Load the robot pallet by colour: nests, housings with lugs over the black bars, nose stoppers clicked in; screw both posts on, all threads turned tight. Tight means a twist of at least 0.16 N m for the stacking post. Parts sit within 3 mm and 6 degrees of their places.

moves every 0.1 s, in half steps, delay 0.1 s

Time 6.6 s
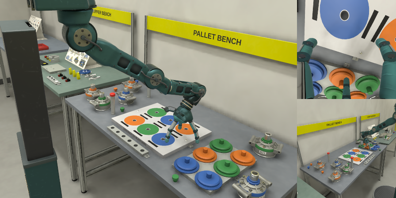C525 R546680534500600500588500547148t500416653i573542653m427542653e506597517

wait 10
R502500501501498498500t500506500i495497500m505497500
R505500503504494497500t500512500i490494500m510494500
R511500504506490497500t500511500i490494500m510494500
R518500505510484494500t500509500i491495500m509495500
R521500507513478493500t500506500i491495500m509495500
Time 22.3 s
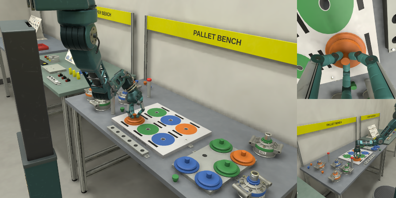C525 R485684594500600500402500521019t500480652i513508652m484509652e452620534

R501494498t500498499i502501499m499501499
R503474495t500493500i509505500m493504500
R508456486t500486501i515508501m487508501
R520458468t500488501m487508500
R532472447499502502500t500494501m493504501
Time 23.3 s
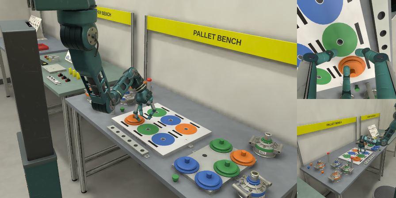C525 R500675571500600501403499524050t500467652i529516652m471517652e455628518

R556500408
R558500409500504500500
R555498410500506500500
R556498408
R558498409498504499500
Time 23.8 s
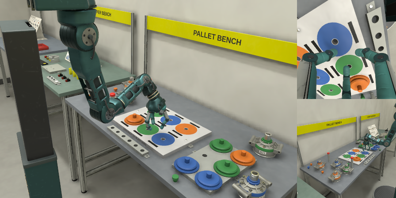C525 R515674546499600501404499528050t500466652i529516652m471517652e456632504

R558498409498504499500
R555498410499504497500
R555500410499506497500
R555500410498506499500
R556500408498504499500
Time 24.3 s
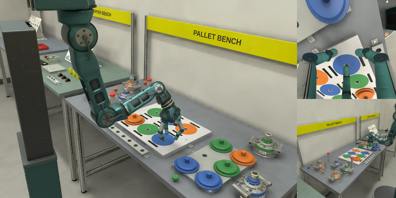C525 R531674521500600501405500532050t500466652i529516652m471517652e457633496

R555500410498504499500
R550502418
R546504427498504499500
R538506441
R529506457501502498500
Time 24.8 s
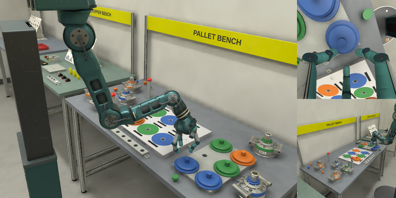C525 R545675497499600500407499536050t500466652i529516652m471517652e466631492

R518508471
R509506484498502499500
R504504493
hold
hold
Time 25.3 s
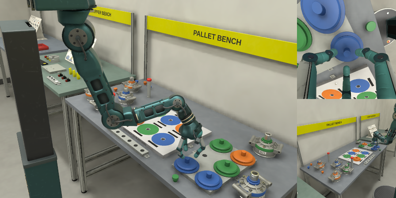C525 R548676493500600500407500537050t500466652i529516652m471517652e468631491

hold
R497506501t500505500i496498500m504498500
R496514500
R496522500t500505500i496498500m504498500
R498526499t500505500i496498500m504498500
R500526500t500505500i496498500m504498500
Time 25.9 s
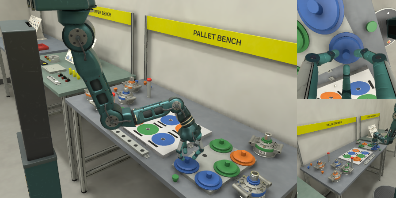C525 R547680493500600500407500537041t500472652i525514652m475515652e466631491

R500522500t500505500i496498500m504498500
R500516500t500505500i496498500m504498500
R500510500t500505500i496498500m504498500
Rt500505500i496498500m504498500
Rt500505500i496498500m504498500
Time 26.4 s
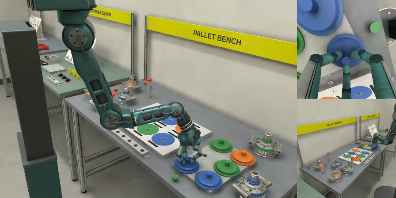C525 R547685492500600500407500537026t500480652i519511652m481511652e466631490

Rt500505500i496498500m504498500
Rt500500499i496497500m504498500
Rt500498500i496497500m504498500
Rt500502499i499499499m501499499
Rt500512496i487493493m513493493
Rt500522489i476486483m524486483
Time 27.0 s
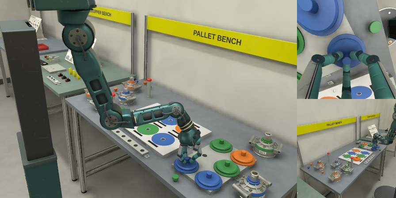C525 R547684493500600500407500537020t500482652i515509653m484509653e466631490

Rt500526484i469482475m531482476
Rt500525485i469482476
Ri470483477m530483478
hold
R499496502
hold
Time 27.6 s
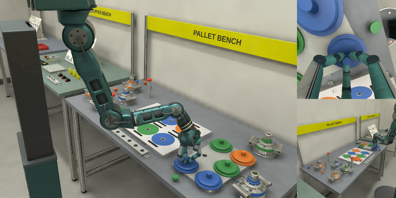C525 R547684492500600500407500537015t500486651i514508651m485509651e466631490

hold
hold
R499490502
R499480502
R500464500
R499450502
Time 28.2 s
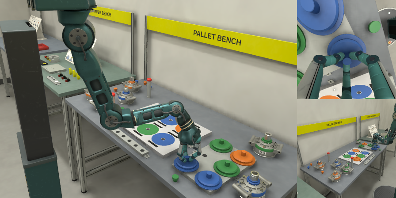C525 R547682493500600500407500537015t500486651i514508651m485509651e466631491

R494450510
R490458522
R481470542
R474480563i470484478m530484478
R464488581i470484477m530484478
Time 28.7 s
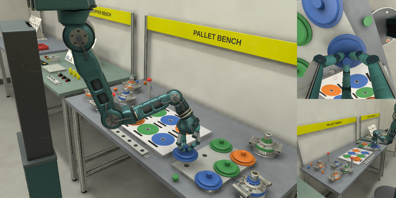C525 R544671499500600500407500537015t500486651i514508651m485509651e465631493

R460494592i469484477m531484478
R458498596i469484477m531484478
R458500596i469484477m531484478
R459502594i469484477m531484478
R461504590i469484477m531484478
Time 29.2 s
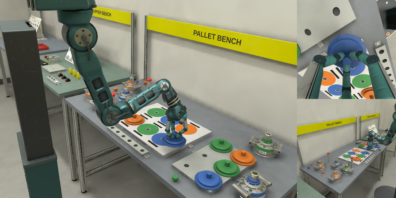C525 R534670522500600499407501537015t500486651i514508651m485508651e462631499

R463508582i469485477m531485478
R469514572i469485477m531485478
R478520552i469485477m531485478
R485524535i469485477m531485478
R493520517i469485477m531485478
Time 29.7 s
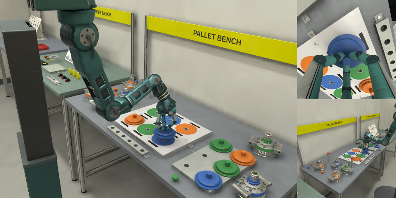C525 R525674543500600499407500537015t500486651i514508651m485508651e462630506

R497514505i469485477m531485478
R498508499t500524485i469485477m531485478
Ri469485478m531485478
Ri469485478m531485478
Ri469485477m531485478
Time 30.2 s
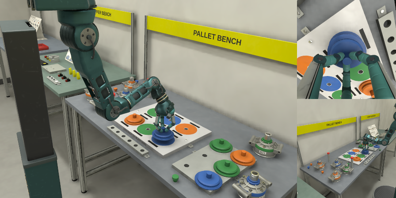C525 R524677545500600500407500537015t500486651i514508651m485508651e461630506

Ri469485477m531485478
Ri469485477m531485478
Ri469485478m531486478
R501500498i469486478m531486478
Ri469486478m531486478
Ri469486478m531486478
Ri469486478m531486478
Ri469486478m531486478
R500500500i469486478m531486478
R501502503i469486478m531486478
R501504503i469486478m531486478
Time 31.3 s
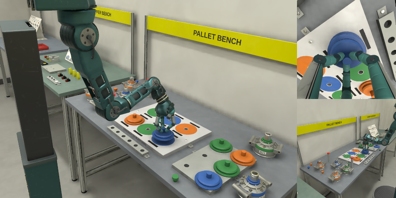C525 R525678545500600500407500537015t500486651i514508651m485508651e461630506

R502506501i469486478m531486478
R500508500i469486478m531486478
R500510500i468486478m531486478
R498510499i468486478m532486478
R498510499i468486477m532486478
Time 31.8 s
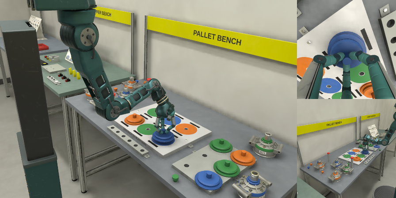C525 R525680545500600500407500537015t500486651i514508652m485509651e461630506

R500510500i468486477m532486478
R500510500i468486477m532486478
R500510500i468486477m532486478
R500510500i468486477m532487478
R498510499i468486477m532487478
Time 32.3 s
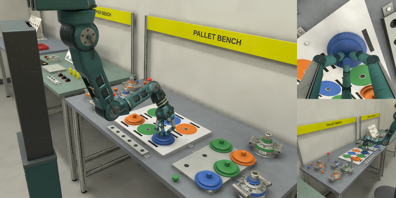C525 R525684545500600500407500537015t500486651i514508651m485508651e461630506

Ri468486477m532487478
R500502500i468486477m532487478
R500502500i468486477m532487478
Ri468486477m532487478
R500504500t500521488i473487482m527487482
R500502500t500509496i487495494m513495494
Rt500499500i500500501m500500501
R500500500t500499500i501500500m499500500
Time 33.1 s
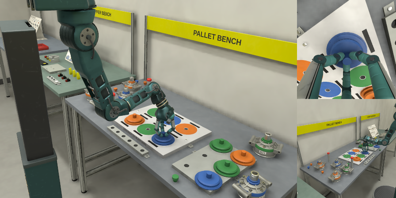C525 R525684545500600500407500537015t500486651i514508652m485509651e461630506

Rt500499500i501501500m499501500
R500500500t500499499i501501499m499501499
R500496500t500495499i503502499m497502499
R500484500t500487500i510506500m490506500
R500472500t500484501i512507501m488507501
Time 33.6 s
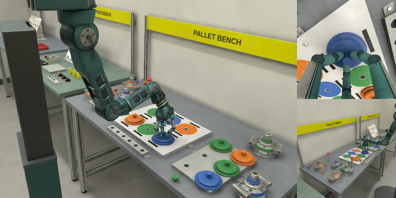C525 R525684545500600500407500537022t500482651i517510652m482510652e461630506

R500472500t500489501m491505501
R500482500
R500492500
Rt500499500
hold
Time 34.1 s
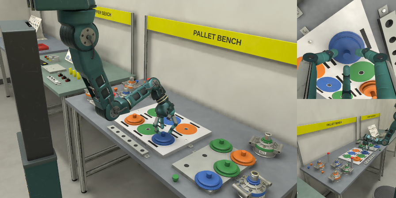C525 R525678545500600500407500537049t500467652i528516653m472516652e461630506

hold
R500496500
R500486500e500486500
R500474500e500474500
R500472500e500470500
R500482500e500480500
